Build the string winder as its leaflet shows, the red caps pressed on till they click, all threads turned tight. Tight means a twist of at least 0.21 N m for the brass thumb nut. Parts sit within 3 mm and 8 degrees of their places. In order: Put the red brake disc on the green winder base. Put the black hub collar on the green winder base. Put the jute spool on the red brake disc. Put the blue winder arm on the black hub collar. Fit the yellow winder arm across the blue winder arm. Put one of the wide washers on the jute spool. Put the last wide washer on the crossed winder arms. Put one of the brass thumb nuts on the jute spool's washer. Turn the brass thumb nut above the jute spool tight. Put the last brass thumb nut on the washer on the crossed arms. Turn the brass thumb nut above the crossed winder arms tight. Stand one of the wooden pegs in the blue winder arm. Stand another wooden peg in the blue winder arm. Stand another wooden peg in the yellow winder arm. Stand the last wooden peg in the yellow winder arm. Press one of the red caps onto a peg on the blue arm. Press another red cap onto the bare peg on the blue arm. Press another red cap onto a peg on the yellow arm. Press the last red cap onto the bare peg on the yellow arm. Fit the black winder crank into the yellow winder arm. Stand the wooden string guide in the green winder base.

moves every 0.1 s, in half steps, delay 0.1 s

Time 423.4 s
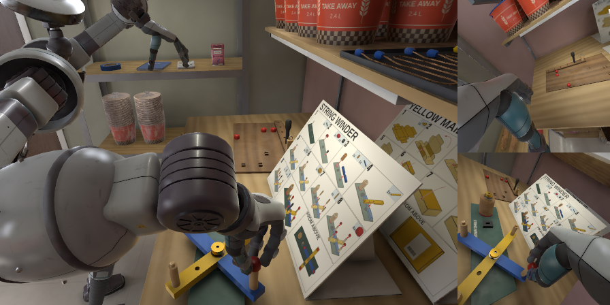C528 R514596329500600500571500570012t521541653i534572655m509574654e389567318 L441550530500600500409500459119t521514652i530370654m506370654e375504628

R500508500
R500508500
R500506500
R500500500
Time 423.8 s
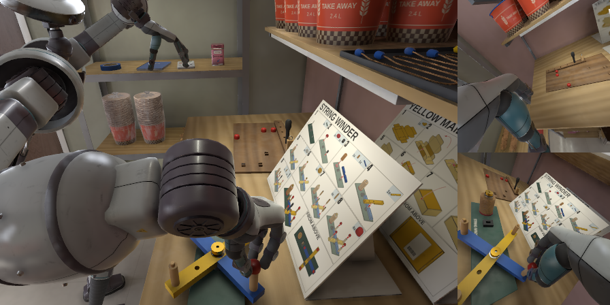C528 R514597329500600500571500570012t521541653i534572655m509574654e389567318 L441550530500600500409500459119t521514652i530370654m506370654e375504628

Rt503517495i498490497
hold
hold
hold
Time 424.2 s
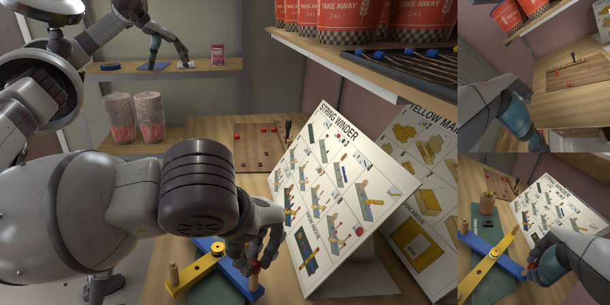C528 R514597329500600500571500570012t521541653i534572655m509574654e389567318 L441550530500600500409500459119t521514652i530370654m506370654e375504628

hold
Rt504522492i497488495m499489495
R500508497t505533486i496482492m499484492
R502514496t505535485m499483492
R502516496t506536485i496481492m499483492
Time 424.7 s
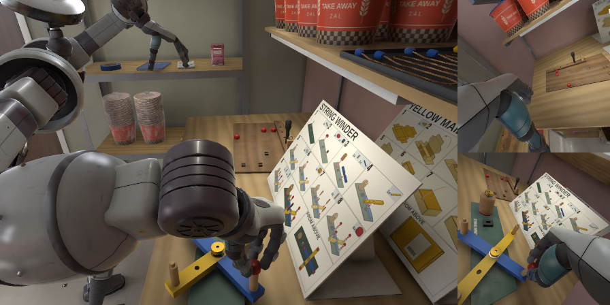C528 R514597328500600500571500570010t521541653i534571654m509574654e389567318 L441550530500600500409500459119t521514652i530370654m506370654e375504628

R502520496
R502524496
R502526496
R502526496t504536485i496482493
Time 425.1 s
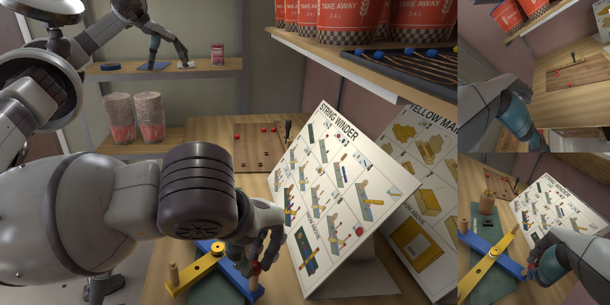C528 R514598328501600500571500570010t521541653i534571654m508573654e389567318 L440550530500600500409500459119t521514652i530370654m506370654e375504628

R500526497
hold
R502528496
hold
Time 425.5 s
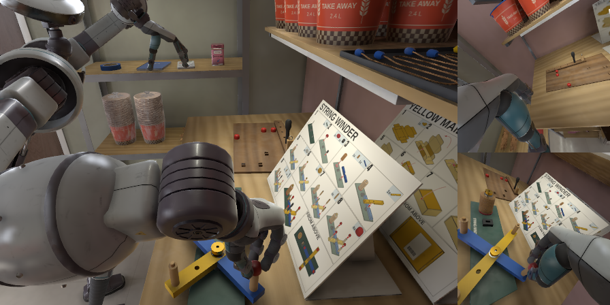C528 R514598328501600500571500570010t520541653i533571654m508573654e389567318 L440550530500600500409500459119t521514652i530370654m506370654e375504628

hold
R503506498
R502508496
hold
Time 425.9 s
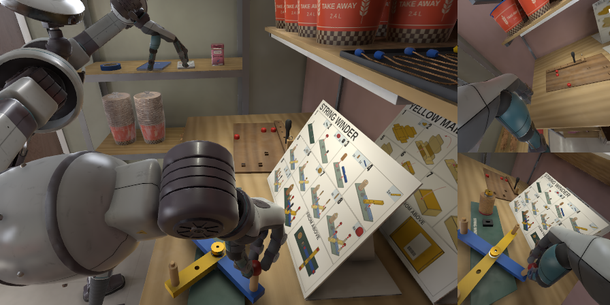C528 R514598328500600500571500570010t520542653i533571654m508574654e389567318 L441550530500600500409500459119t521514652i530370654m506370654e375504628

hold
hold
hold
R500506497t504527490i498486495m500487494
R500502497t501510497i499495498m500495498
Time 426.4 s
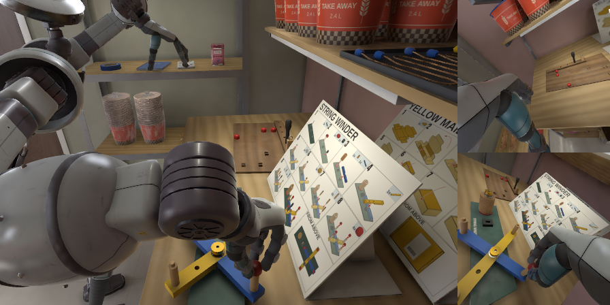C528 R514598328500600500571500570010t520542653i533571655m508574654e389567318 L440550530500600500409500459119t521514652i530370654m506370654e375504628

Rt500499500i500501500m500501500
R502500499
R500498500i499501500m500501500
R500496500t500500499i499501500
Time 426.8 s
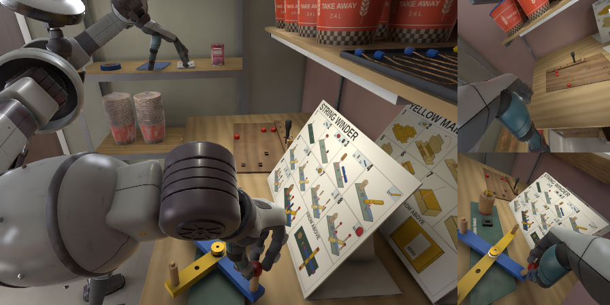C528 R514597328500600500571500570014t520539653i534573655m508576655e389567318 L441550530500600500409500459119t521514652i530370654m506370654e375504628

R500492500t500498500i499503500m500502500
R500488500t501494500i500509500m500507500
R500482500t501491500i500513499m501511499
R500478500t501494500i501510499m501509499
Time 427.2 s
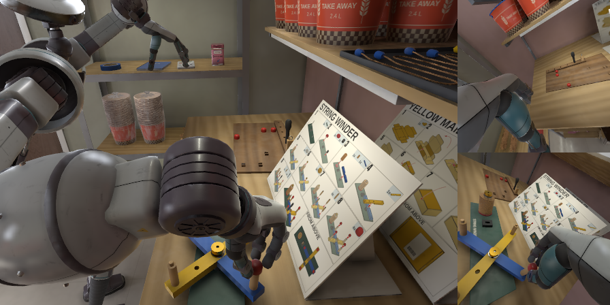C528 R514595328500600500571500570023t520536653i533578655m508580655e390567318 L441550530500600500409500459119t521514652i530370654m506370654e375504628

R500480500i501504500m501503500
R500484500m500499501
hold
R500496500i500499500
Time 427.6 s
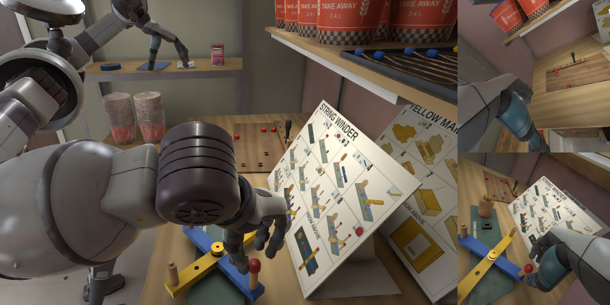C528 R514591328500600500571500570033t521531653i534585654m509585655e391567318 L441550530500600500409500459119t521514652i530370654m506370654e375504628

hold
hold
R500496510
R500492523500502500500
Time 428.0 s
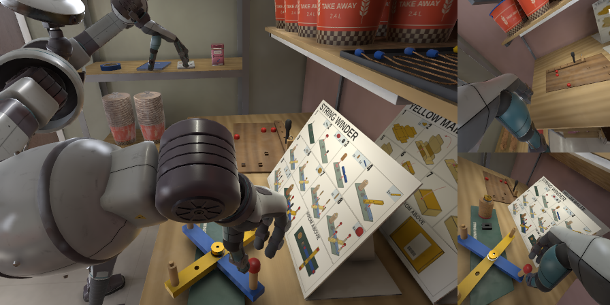C528 R514591328500600500571500570033t521531653i534584654m509585655e391567318 L441550530500600500409500459119t521514652i530370654m506370654e375504628

R500488543500504500500
R499488561500506500500e490494497
R499490587500506500500
R499494607500508500500
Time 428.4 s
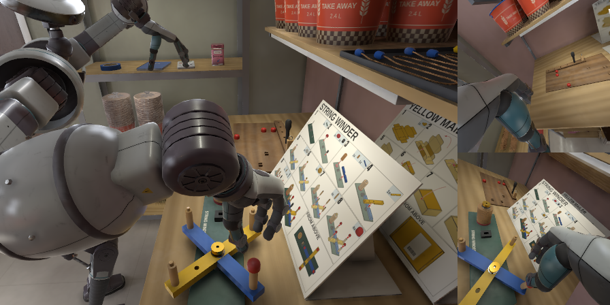C528 R514589341500600499574501567033t521531653i534584654m509585655e389566318 L441550530500600500409500459119t521514652i530370654m506370654e375504627

R500500618502508499500
R501506623502508499500e506496501
R501510626502508499500e507488500
R501514626502508499500e520484503
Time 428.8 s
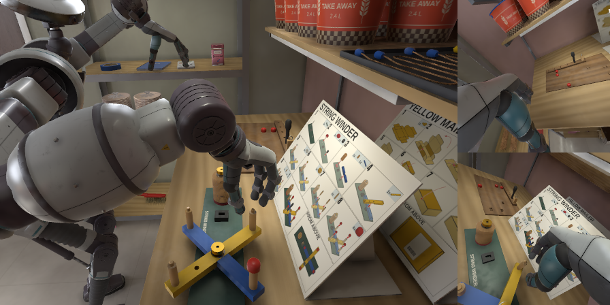C528 R514590367500600499578501562033t521531653i534584654m509585655e391565318 L441550530500600500409500459119t521514652i530370654m506370654e375504627

R499516624502508499500e526488505
R499514624502508499500e532484506
R499516624503508500500e542478508
R499516624503508500500
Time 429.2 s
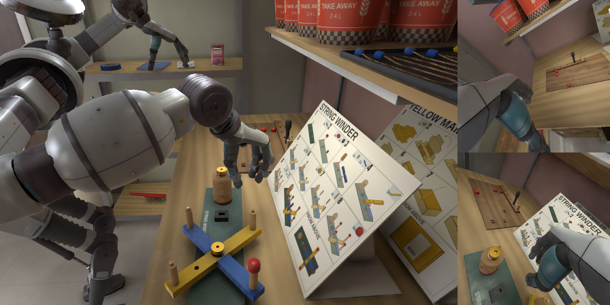C528 R513593394500600499582501557033t521531653i534584654m509585655e398561319 L441550530500600500409500459119t521514652i530370654m506370654e375504627

R499514624502508499500
R498512625502508499500
R497512624500508500500
R497512624500508500500
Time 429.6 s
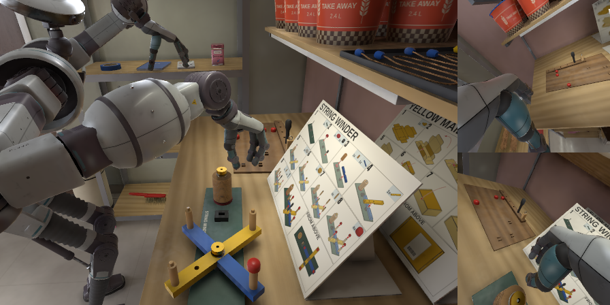C528 R513596420500600499585501552033t521531653i534584654m509585655e412555324 L441550530500600500409500459119t521514652i530370654m506370654e375504627

R498514625502508499500
R498514625502508499500
R497512624502508499500
R497512624502508499500e596464563
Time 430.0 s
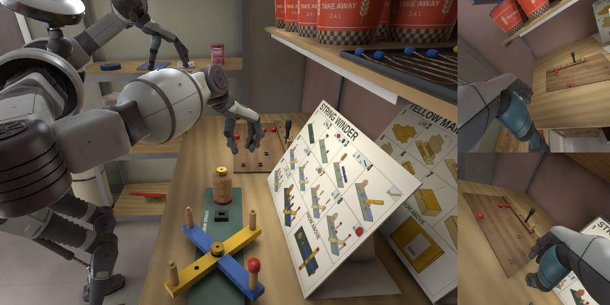C528 R512599447500600499588500547033t521531653i534584654m509585655e431547334 L441550530500600500409500459119t521514652i530370654m506370654e375504627

R497514624500508500500e598466571
R497516624500508500500e598470581
R497514624502508499500e594472589
R494518623502508499500e591478599
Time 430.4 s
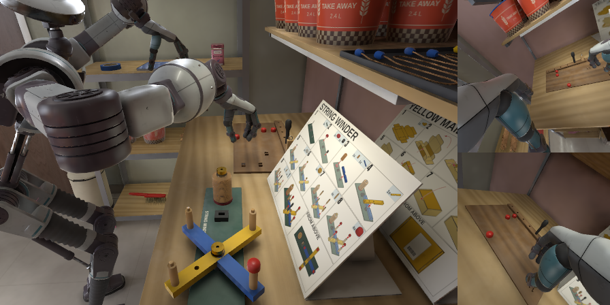C528 R511602473500600499591501541033t521531653i534584654m509585655e452540351 L441550530500600500409500459119t521514652i530370654m506370654e375504627

R493520622502508499500
R492524617500508500500
R492526604500506500500
R494526590502506499500e553498588
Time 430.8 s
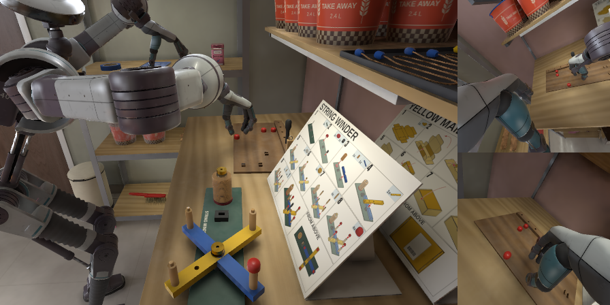C528 R509607498499600499593501536033t521531653i534584654m509585655e469535374 L441550530500600500409500459119t521514652i530370654m506370654e375504627

R494526570502504499500e539506571
R495522552e529510554
R494514535502502499500
R496512521
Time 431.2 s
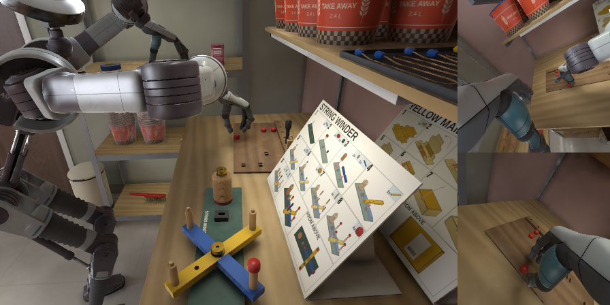C528 R508612510500600500594500533033t521531653i534584654m509585655e475537386 L441550530500600500409500459119t521514652i530370654m506370654e375503627

R499506508
hold
hold
R500500500
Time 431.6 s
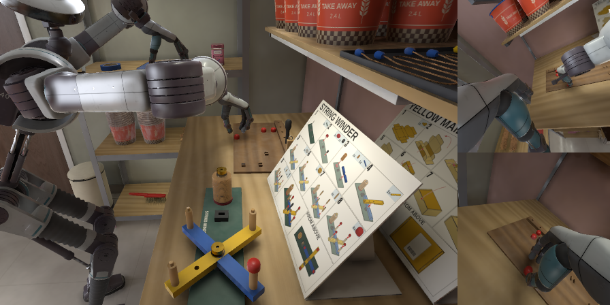C528 R508613511500600500594500533033t521531653i534584654m509585655e476537387 L441550530500600500409500459119t521514652i530370654m506370654e375504628

hold
hold
R500510500
R500522500
R500526500
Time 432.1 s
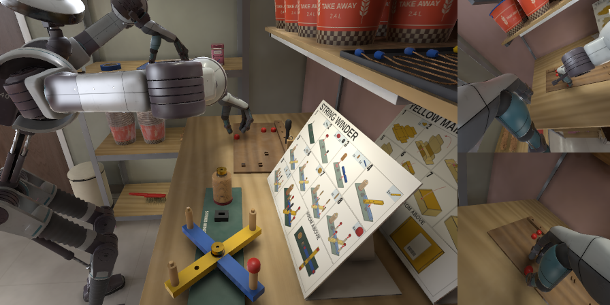C528 R508615512500600500594500533033t521531653i534584654m509585655e476538388 L441550530500600500409500459119t521514652i530370654m506370654e375504628

R500522500
R500514500
hold
hold
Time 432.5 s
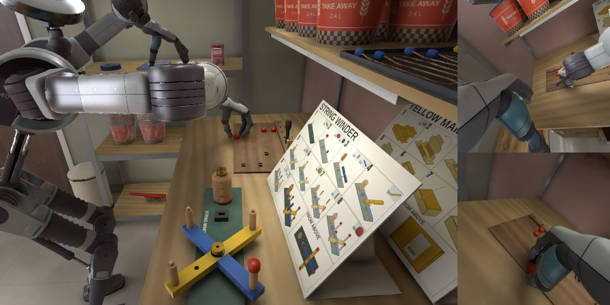C528 R508618512500600500594500533033t521531653i534584654m509585655e476539388 L441550530500600500409500459119t521514652i530370654m506370654e375504628

hold
hold
R502504499e500492500
R500506500e501486504
R500506500e499482508
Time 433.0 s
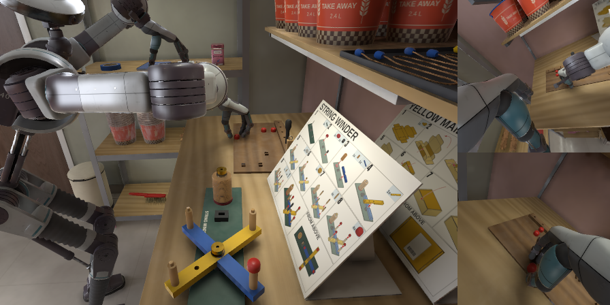C528 R508619511500600500594500533033t521531653i534584654m509585655e476538388 L441550530500600500409500459119t521514652i530370654m506370654e375504628

R500506500e500486507
R500508500
R500508500
R500500500m501500500
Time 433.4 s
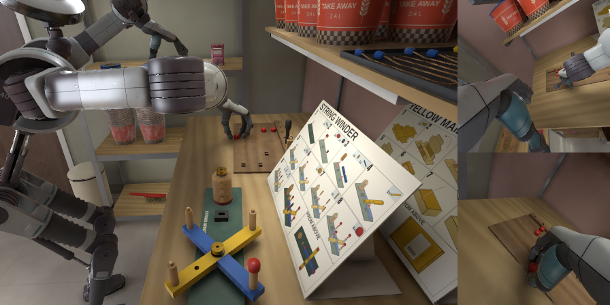C528 R508619512501600500594499533032t521531653i534584654m509584654e476536389 L441550530500600500409500459119t521514652i530370654m506370654e375504628

hold
hold
hold
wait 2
Rt500502500i500498500m500497500
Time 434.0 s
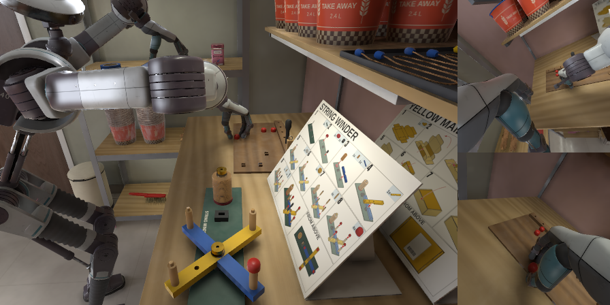C528 R508619512500600500594500533032t521531653i534584654m509584654e476536389 L441550530500600500409500459119t521514652i530370654m506370654e375504628

Rt500504500i500496500m500495500
Ri500496500
Rt500504500i500496500m500495500
Rt500503500i500496500m500495500
Rt500503500i500496500m500495500
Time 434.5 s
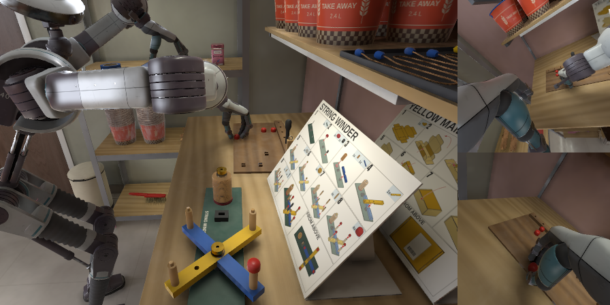C528 R508619512500600500594500533023t521535653i534580654m509578654e476536389 L441550530500600500409500459119t521514652i530370654m506370654e375504628

Rt500503500i500495500m500495500
Rt500504500i500495500m500495500
Rt500499500i500495500m499500500
Ri500495500
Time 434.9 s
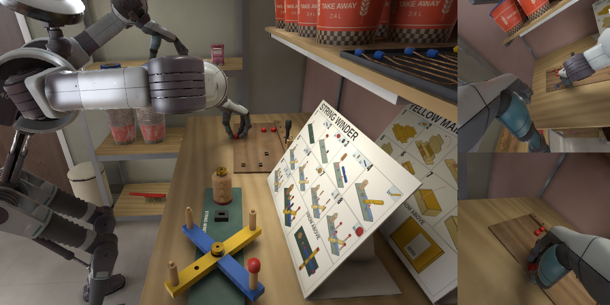C528 R508619512500600500594500533016t521537653i534574655m510574655e476536389 L441550530500600500409500459119t521514652i530370654m506370654e375504628

R500504500i500495500
Ri500495500
Rt501505499i499499499m500498499
R499502498t501512497i499497498m500495498
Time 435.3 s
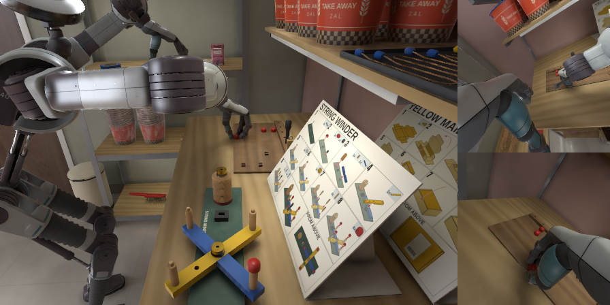C528 R508619512500600500594500533016t521535653i534570655m509575655e476536389 L441550530500600500409500459119t521514652i530370654m506370654e375504628

Rt502518495i498494497m500492497
Rt502517495i498492497
Rt501516496m500492497
Rt501515496
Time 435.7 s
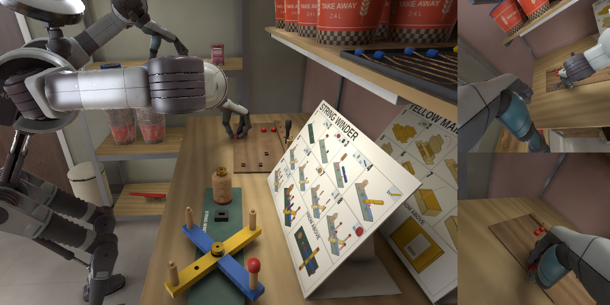C528 R508619511500600500594500533012t522539652i534570654m509574654e476536389 L441550530500600500409500459119t521514652i530370654m506370654e375504628

hold
hold
R500492500
R500482497
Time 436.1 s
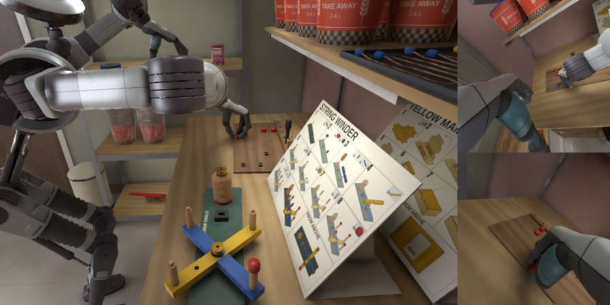C528 R508619511500600500594500533012t522539653i533570654m509574654e476535389 L441550530500600500409500459119t521514652i530370654m506370654e375504628

R499472486500502500500
R497468470500504500500
R493460448500506500500
R488456426498508501500
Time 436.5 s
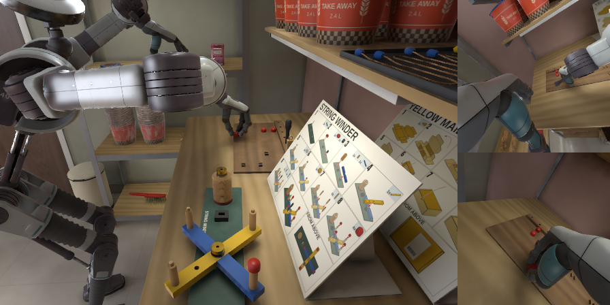C528 R507613507500600500595500531012t522539653i533570654m509574654e473532382 L441550530500600500409500459119t521514652i530370654m506370654e375504628

R486456403498512501500e450498412
R482458391500512500500e439512401
R481464383500512500500
R480468382498514501500
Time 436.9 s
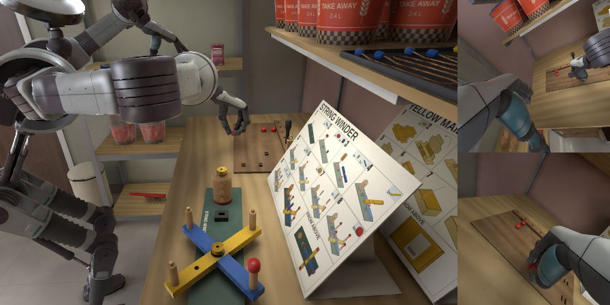C528 R504604486501600500597499524012t522539653i533570654m509574654e460533362 L441550530500600500409500459119t521514652i530370654m506370654e375503628

R477474381498514501500
R477476381498512501500
R476478380498512501500
R476478377498512501500
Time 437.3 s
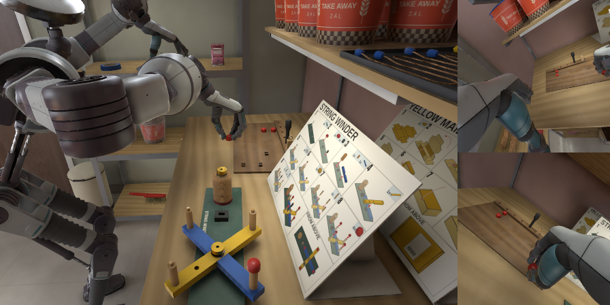C528 R500598461500600500599500514012t522539653i533570654m509574654e441540341 L441550530500600500409500459119t521514652i530370654m506370654e375504628

R476480377498512501500
R475482378498512501500
R476484380498512501500
R476484380498512501500t500515496i499493498m499491496e389566451
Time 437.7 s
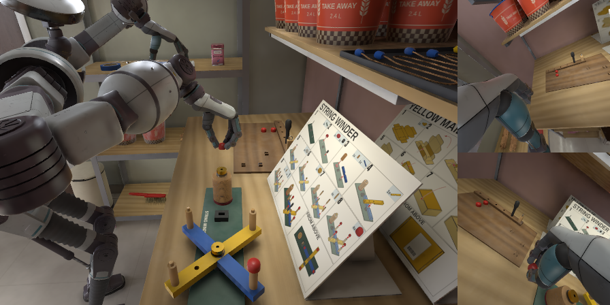C528 R495594435500600500600500506012t522539653i533570654m509574654e417554326 L441550530500600500409500459119t521514652i530370654m506370654e375504628

R475484378498514501500e390562461
R473486377498514501500e387562468
R473486379498512501500e393562479
R473490379498512501500e395558485
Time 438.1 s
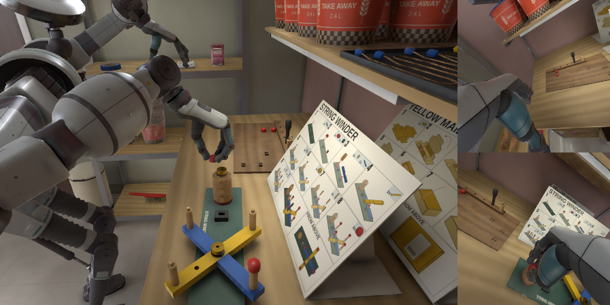C528 R489590409500600500600500496011t521540653i534569654m509574654e393568319 L441550530500600500409500459119t521514652i530370654m506370654e375504628

R471494381498514501500e401554493
R471500384498514501500e405548497
R472506395497512500500e414544503
R476512410498510501500e424534503
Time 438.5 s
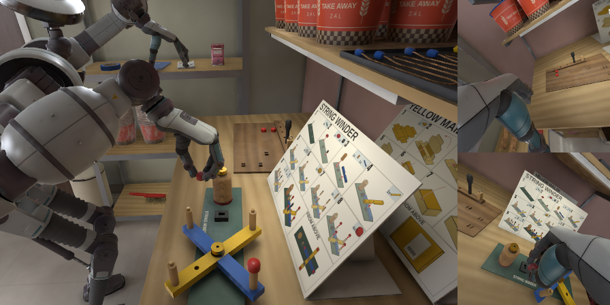C528 R483589384500600500599500487011t521540653i534569654m509574654e372579318 L441550530500600500409500459119t521514652i530370654m506370654e375504628

R479516430500508500500
R483520448
R489518466497504500500
R493512480
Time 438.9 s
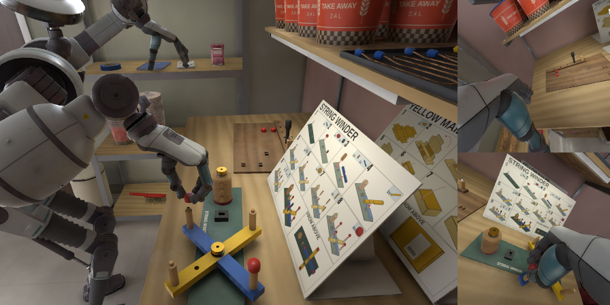C528 R479593370500600500598500483011t521540653i534569654m509574654e361584319 L441550530500600500409500459119t521514652i530370654m506370654e375504628

R497506492
hold
hold
hold
hold
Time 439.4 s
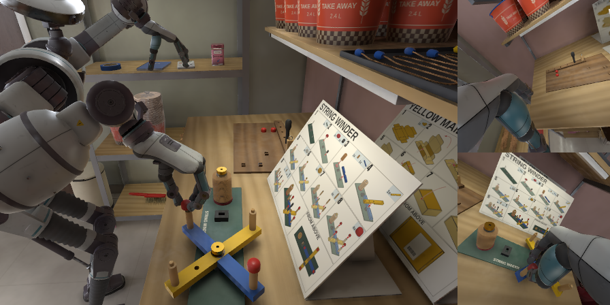C528 R479594368500600499598500482011t521540653i534569654m509574654e360584319 L441550530500600500409500459119t521514652i530370654m506370654e375504628

R501500502
R504502502
R506504501
R506508501
R503510500
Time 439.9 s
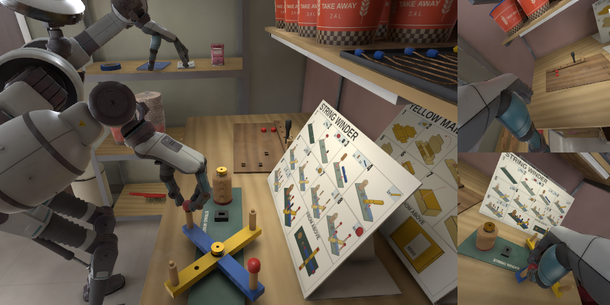C528 R479595368500600499598500482011t521540653i534569654m509574654e360584319 L441550530500600500409500459119t521514652i530370654m506370654e375504628

R501510502
R500510500
R500510500
R500508500
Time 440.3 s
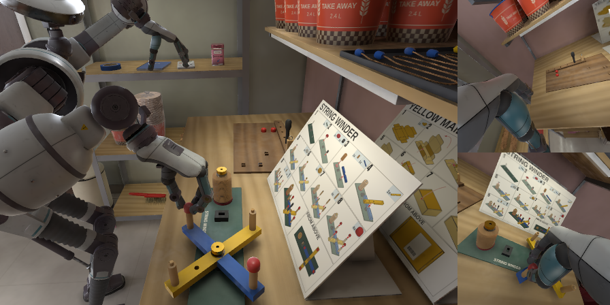C528 R480597369500600499598500482011t521540653i534569654m509574654e360584319 L441550530500600500409500459119t521514652i530370654m506370654e375504628

R500508500
R500508500
R500500500
hold
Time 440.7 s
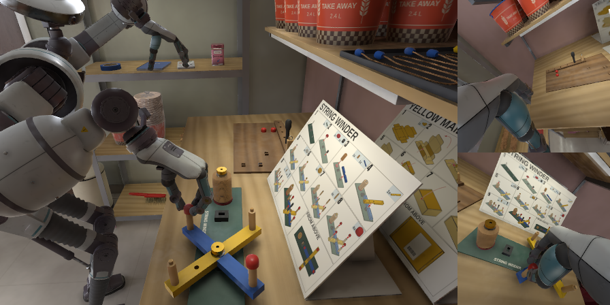C528 R479598369500600499598500482011t521539653i534569654m509574654e360584319 L441550530500600500409500459119t521514652i530370654m506370654e375504628

hold
hold
hold
hold
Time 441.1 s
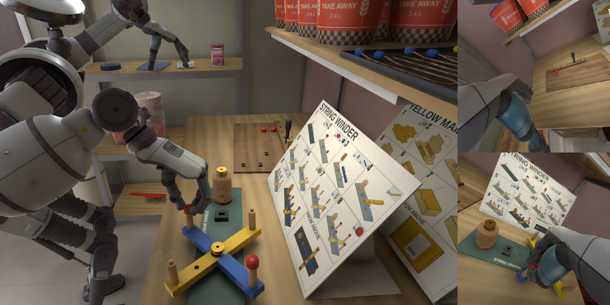C528 R480598369500600499598500482011t521539653i534569654m509574654e360584319 L441550530500600500409500459119t521514652i530370654m506370654e375504628

Rt501518494i498493497m499490495
R498506501t502529489i497487494m499484492
R497512502t503533487i497485494m499482491
R497516502t503534486i497484493m499482491
R498518501i497485494
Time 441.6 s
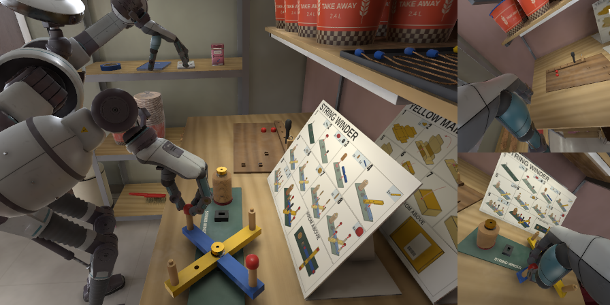C528 R479598369500600499598499481010t521540652i534568654m508573654e359585320 L440550530500600500409500459119t521514652i530370654m506370654e375504628

R500520500m499481491
R500520500501500502500t505534486i496485493m500483492
R502522499
R500524497
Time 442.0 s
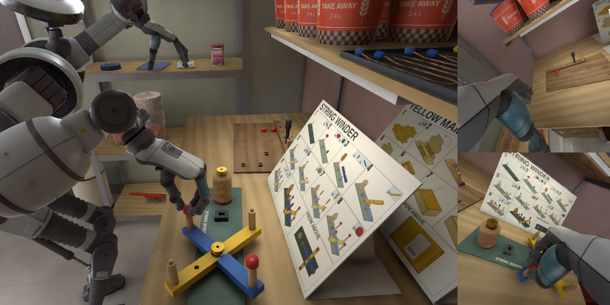C528 R479599369501600499598499482009t521541652i534568653m507573653e359585320 L440550530500600500409500459119t521514652i530370654m506370654e375504628

hold
hold
hold
R503504498501500502500
